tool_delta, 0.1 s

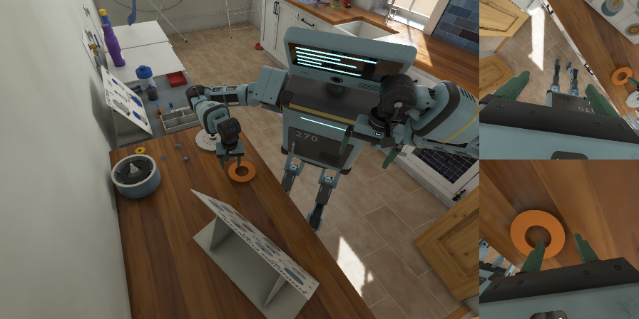R -45 813 717, 0 100 0, -99 0 -11, 58. L 355 522 491, 0 100 0, -89 0 45, 110. Base. Camera 868, -1 73 68, 100 1 0

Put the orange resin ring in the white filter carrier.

R501499511 B500500500
